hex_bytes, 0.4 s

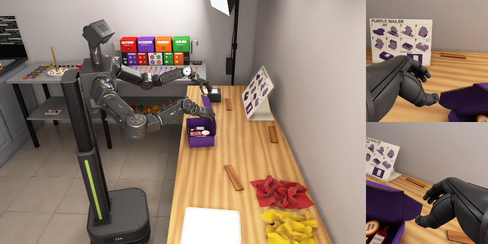R 110 786 1385, 17 84 51, 98 -18 -3, 35, tips 13 16 104, 18 63 106, 4 63 105, -10 64 103, -23 65 92. L 141 813 1771, 21 77 -61, -94 -1 -33, 35, tips 13 -15 104, 18 -63 105, 4 -63 105, -11 -64 102, -23 -65 91. Base. Camera 1037, -2 51 86, 100 3 0

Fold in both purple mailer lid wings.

6F7A568F888B965A458F18008008008008008008008008008008008008008008007FF7FC802800800800919800800800800800800800800800800800800800800800800800800
